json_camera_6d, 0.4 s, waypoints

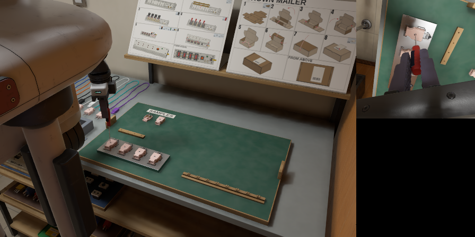R -244 -20 1032, 1 85 53, -6 -53 84, 15. Base. Camera 1505, 0 -84 -54
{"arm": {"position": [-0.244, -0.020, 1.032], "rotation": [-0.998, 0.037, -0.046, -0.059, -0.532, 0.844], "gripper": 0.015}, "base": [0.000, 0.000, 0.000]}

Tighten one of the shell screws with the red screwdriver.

{"arm": {"position": [-0.243, -0.015, 1.034], "rotation": [-0.998, 0.036, -0.045, -0.058, -0.532, 0.845], "gripper": 0.005}, "base": [0.000, 0.000, 0.000]}
